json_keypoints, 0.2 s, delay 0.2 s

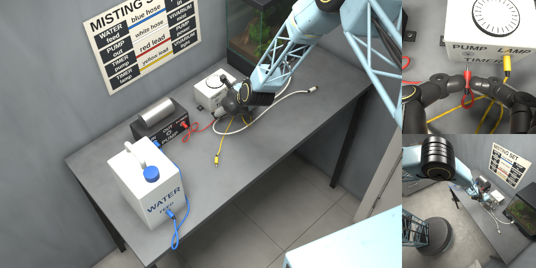R 901 37 48, 63 14 -76, 31 -95 9, 4, tips 0 -17 159, 30 126 155, 0 10 160, -30 125 156. Camera -18 392 1106, 61 -17 -78, -36 -93 -8
{"arm": {"points": [824.8, 20.9, 139.3, 897.1, 48.6, 46.8, 904.5, 26.0, 48.9], "thumb": [0.0, -16.8, 158.6], "index": [30.3, 126.3, 155.5], "middle": [0.0, 10.4, 160.2], "ring": [-30.3, 125.2, 156.5]}}

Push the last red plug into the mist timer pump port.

{"arm": {"points": [843.5, 27.5, 139.4, 915.2, 52.5, 46.0, 921.4, 33.5, 47.8], "thumb": [0.0, -1.8, 149.0], "index": [30.3, 128.2, 153.6], "middle": [0.0, -12.2, 144.9], "ring": [-30.3, 124.4, 156.3]}}
